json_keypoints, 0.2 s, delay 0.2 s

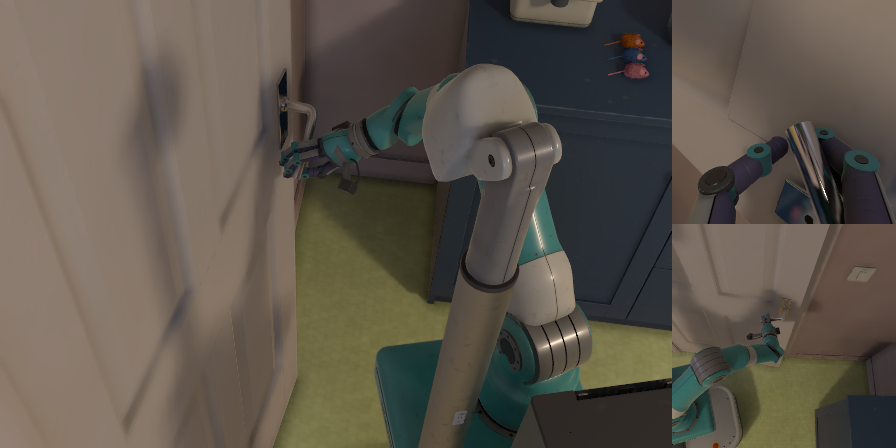R 479 280 937, 15 80 -59, -10 60 79, 6, tips 0 -4 120, 10 12 122, -10 20 123. Camera -486 390 1984, 62 -12 -77, -16 -99 3
{"arm": {"points": [461.4, 184.5, 1007.5, 480.2, 272.2, 926.7, 477.7, 287.8, 947.2], "thumb": [0.0, -4.2, 120.3], "index": [9.7, 12.0, 122.5], "middle": [-9.7, 20.3, 122.9]}}

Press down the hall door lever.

{"arm": {"points": [400.7, 106.9, 1014.2, 424.6, 197.0, 938.0, 425.5, 208.4, 954.4], "thumb": [0.0, 21.2, 101.5], "index": [9.7, -10.7, 109.4], "middle": [-9.7, -7.7, 110.9]}}
